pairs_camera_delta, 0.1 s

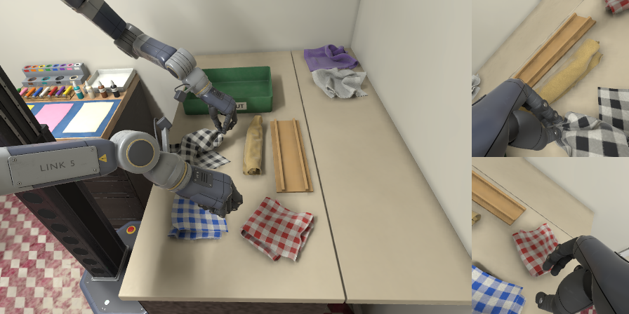R -41 104 636, 6 64 77, 100 -6 -3, 32, tips 15 23 125, 24 70 126, 6 70 125, -10 41 66, -22 40 59. L -38 -91 937, 5 71 70, -97 -12 19, 1, tips 13 -35 126, 24 -49 125, 5 -52 126, -10 -43 56, -22 -42 51. Base. Camera 641, -7 -72 -70

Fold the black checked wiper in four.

R: position x=+0 y=-1 z=+2 grip=+3 thumb thumb_x=+0 thumb_y=-2 thumb_z=+0 index index_x=+0 index_y=+3 index_z=+0 middle middle_x=+0 middle_y=+3 middle_z=+0 ring ring_x=+0 ring_y=+0 ring_z=+0 little little_x=+0 little_y=+0 little_z=+0 | L: position x=+0 y=+0 z=+0 grip=-1 thumb thumb_x=+4 thumb_y=-25 thumb_z=-9 index index_x=-2 index_y=+7 index_z=-3 middle middle_x=+0 middle_y=+10 middle_z=-6 ring ring_x=+0 ring_y=+0 ring_z=+0 little little_x=+0 little_y=+0 little_z=+0
